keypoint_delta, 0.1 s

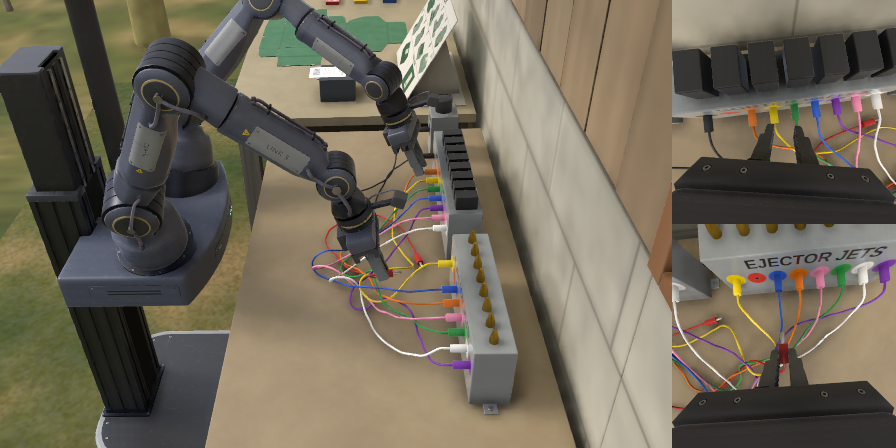R 49 821 975, 34 94 -1, -3 0 -100, 12. L 157 825 1347, 38 92 -9, -24 0 -97, 27. Base. Camera 1741, -3 59 81, 100 4 0

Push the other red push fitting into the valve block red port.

R500500500499500488499500513 L493508449495498490505498487 B500500500
